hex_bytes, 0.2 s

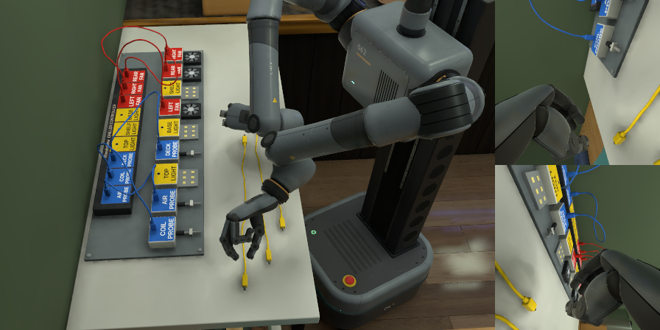R -23 953 1032, -4 67 74, -98 -18 11, 19, tips 17 29 123, 25 65 125, 6 65 125, -13 40 67. L -10 951 612, -5 68 -73, 97 20 11, 18, tips 17 -29 123, 25 -64 125, 6 -64 125, -13 -40 66. Base. Camera 1040, 0 74 67, 100 0 0

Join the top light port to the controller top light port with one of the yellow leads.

8CF7308CE7CB7447DDCC080080080080080080080080080080080080089F86591782A73684CCD4800800800800800800800800800800800800800800800
